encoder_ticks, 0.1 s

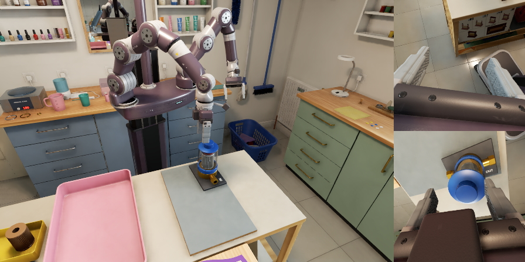R joints -26 23 26 83 -10 46 149, 467 -20 1131, 10 -10 -99, -89 43 -13, 80. L joints 80 37 -9 136 54 47 10, 237 415 1109, 54 -35 -77, -64 -76 -10, 94. Torso joints 862. Base. Camera 1068 -531 1654, -66 53 -54, 61 79 1
1750,2308,2347,2995,1930,2566,3744,80,2953,2475,1949,3598,2658,2587,2161,94,862,0,0,2048

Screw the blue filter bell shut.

1767,2205,2374,3089,1827,2551,3772,80,2952,2474,1949,3599,2659,2586,2160,94,862,0,0,2048
